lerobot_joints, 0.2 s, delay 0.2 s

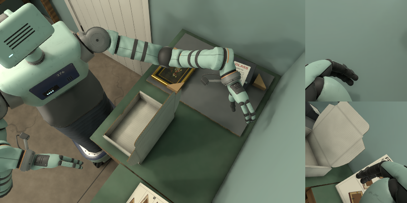R joints 52 41 0 138 103 -115 59, 445 -129 175, 24 25 -94, 66 67 34, 81, tips 13 -10 103, 18 89 104, 3 90 105. L joints 59 52 12 73 82 -75 1, 702 427 217, 55 -12 -83, -80 23 -56, 68, tips 13 1 104, 17 -80 105, 4 -80 106. Torso joints 176. Base. Camera 754 40 925, -37 24 -90, 63 77 -5
{"right_j1.pos": 51.6, "right_j2.pos": 41.3, "right_j3.pos": -0.4, "right_j4.pos": 137.8, "right_j5.pos": 102.7, "right_j6.pos": -114.9, "right_j7.pos": 59.1, "right_grip.pos": 100, "right_thumb_x.pos": 12.6, "right_thumb_y.pos": -10.4, "right_thumb_z.pos": 103.3, "right_index_x.pos": 17.8, "right_index_y.pos": 89.0, "right_index_z.pos": 104.3, "right_middle_x.pos": 3.4, "right_middle_y.pos": 89.6, "right_middle_z.pos": 105.3, "left_j1.pos": 59.1, "left_j2.pos": 52.2, "left_j3.pos": 12.2, "left_j4.pos": 72.7, "left_j5.pos": 82.0, "left_j6.pos": -74.8, "left_j7.pos": 0.8, "left_grip.pos": 85, "left_thumb_x.pos": 13.1, "left_thumb_y.pos": 1.1, "left_thumb_z.pos": 104.5, "left_index_x.pos": 17.4, "left_index_y.pos": -79.6, "left_index_z.pos": 105.0, "left_middle_x.pos": 3.6, "left_middle_y.pos": -80.1, "left_middle_z.pos": 105.6, "t1.pos": 176.3, "forward.pos": 0.0, "left.pos": 0.0, "turn_left.pos": 0.0}

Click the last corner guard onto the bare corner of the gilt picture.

{"right_j1.pos": 51.9, "right_j2.pos": 41.4, "right_j3.pos": -0.8, "right_j4.pos": 138.0, "right_j5.pos": 102.6, "right_j6.pos": -115.0, "right_j7.pos": 59.5, "right_grip.pos": 100, "right_thumb_x.pos": 12.6, "right_thumb_y.pos": -10.3, "right_thumb_z.pos": 103.3, "right_index_x.pos": 17.8, "right_index_y.pos": 89.0, "right_index_z.pos": 104.3, "right_middle_x.pos": 3.4, "right_middle_y.pos": 89.6, "right_middle_z.pos": 105.3, "left_j1.pos": 58.9, "left_j2.pos": 52.3, "left_j3.pos": 12.5, "left_j4.pos": 72.7, "left_j5.pos": 82.3, "left_j6.pos": -74.8, "left_j7.pos": 0.6, "left_grip.pos": 85, "left_thumb_x.pos": 13.0, "left_thumb_y.pos": 1.1, "left_thumb_z.pos": 104.4, "left_index_x.pos": 17.4, "left_index_y.pos": -79.4, "left_index_z.pos": 105.1, "left_middle_x.pos": 3.6, "left_middle_y.pos": -80.5, "left_middle_z.pos": 105.6, "t1.pos": 176.4, "forward.pos": -25.9, "left.pos": 67.9, "turn_left.pos": -2.2}
